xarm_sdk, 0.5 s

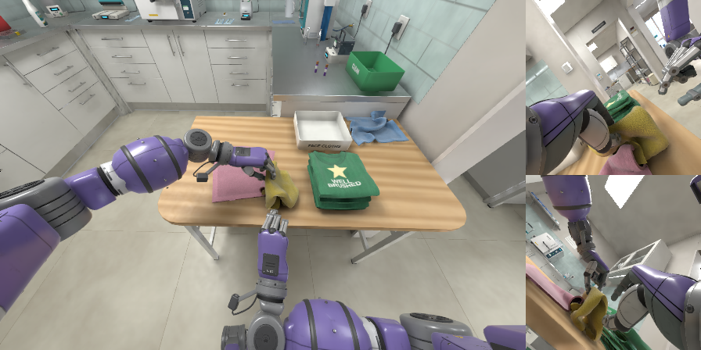R 352 -34 873, 86 -26 -43, 46 8 88, 17, tips 15 24 125, 16 70 125, 6 43 75, -10 40 66. L 487 -20 883, 0 -51 -86, 0 86 -51, 0, tips 15 -37 123, 16 -57 124, 7 -45 63, -10 -43 56. Base. Head 0 52. Camera 161 0 1309, 62 0 -78, 0 -100 0
right.set_servo_cartesian([351.9, -33.9, 873.1, 116.0, 11.3, 78.6])
right.set_gripper_position(154)
right.move_thumb(15.5, 24.3, 124.8)
right.move_index(15.5, 70.2, 125.5)
right.move_middle(6.3, 43.2, 74.6)
right.move_ring(-9.8, 40.1, 66.3)
left.set_servo_cartesian([487.1, -20.2, 883.5, -149.3, -0.2, 179.9])
left.set_gripper_position(0)
left.move_thumb(15.3, -36.6, 122.7)
left.move_index(16.1, -56.6, 124.2)
left.move_middle(6.6, -45.0, 62.6)
left.move_ring(-9.8, -42.7, 56.2)
base.move(0.0, 0.0, 0.0)
head.move(-0.1, 51.7)

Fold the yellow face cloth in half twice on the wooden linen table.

right.set_servo_cartesian([350.4, -33.8, 873.2, 116.0, 11.3, 78.5])
right.set_gripper_position(152)
right.move_thumb(15.3, 24.0, 124.8)
right.move_index(15.5, 69.9, 125.5)
right.move_middle(5.7, 43.1, 74.3)
right.move_ring(-9.8, 40.1, 65.9)
left.set_servo_cartesian([486.6, 5.2, 867.2, -144.3, -0.2, 179.8])
left.move_thumb(16.3, -43.5, 120.7)
left.move_index(17.1, -48.9, 121.4)
left.move_middle(6.5, -44.3, 63.3)
left.move_ring(-9.8, -42.2, 56.3)
base.move(0.2, 0.0, 0.0)
